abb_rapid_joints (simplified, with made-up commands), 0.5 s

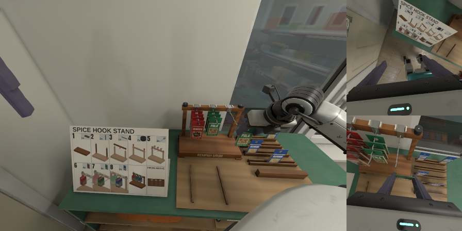R joints 134 121 -116 136 -119 95 47, 323 -515 1014, 41 -27 -87, -55 -84 1, 58. L joints 149 25 -119 82 141 -101 47, 414 150 1279, 0 0 -100, 0 -100 0, 128. Torso joints 401. Base. Head -30 36. Camera 146 -44 1386, 70 -41 -59, -50 -87 0
T_ROB_R: MoveAbsJ [133.6,120.9,-116.0,136.3,-118.8,94.9,46.6], v10, fine, tool0;
T_ROB_R: g_MoveTo 57.7;
T_ROB_L: MoveAbsJ [149.1,25.0,-119.0,81.6,140.5,-100.5,47.3], v10, fine, tool0;
T_ROB_L: g_MoveTo 128.0;
Set_torso [401.0];
Set_base [0.0,0.0,0.0];
Set_head [-30.1,36.0];

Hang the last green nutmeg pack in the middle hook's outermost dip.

T_ROB_R: MoveAbsJ [125.7,95.1,-120.6,138.6,-116.5,88.7,76.3], v300, fine, tool0;
T_ROB_R: g_MoveTo 53.7;
T_ROB_L: MoveAbsJ [149.2,25.0,-118.9,81.5,140.6,-100.6,47.3], v10, fine, tool0;
Set_torso [400.1];
Set_base [-0.2,0.0,0.0];
Set_head [-29.9,36.0];
